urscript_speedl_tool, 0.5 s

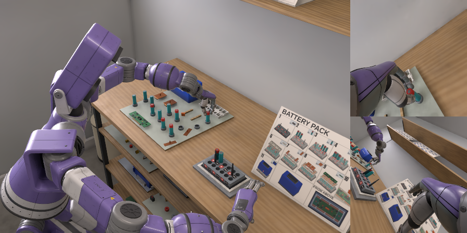R 222 954 862, 52 68 52, 15 -68 72, 96, tips 15 -12 123, 21 106 124, 4 106 125, -13 107 122. L 122 1031 1508, 1 100 0, -80 0 -60, 12, tips 15 -31 124, 24 -58 126, 7 -59 126, -10 -40 66. Base. Camera 1105, -2 57 82, 100 3 0

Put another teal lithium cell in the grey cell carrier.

speedl(in_tool([0.000, 0.000, 0.000, 0.00, 0.00, 0.00]), a=5) # right
rq_move(0) # right
set_thumb([0.000, 0.000, 0.000]) # right
set_index([0.000, 0.000, 0.000]) # right
set_middle([0.000, 0.000, 0.000]) # right
set_ring([0.000, 0.000, 0.000]) # right
speedl(in_tool([0.052, 0.028, -0.090, 0.00, 0.00, 0.00]), a=5) # left
rq_move(255) # left
set_thumb([0.000, -0.008, -0.004]) # left
set_index([0.000, 0.005, -0.003]) # left
set_middle([-0.001, 0.006, -0.003]) # left
set_ring([0.000, 0.001, -0.010]) # left
set_base([0.000, 0.000, 0.000])
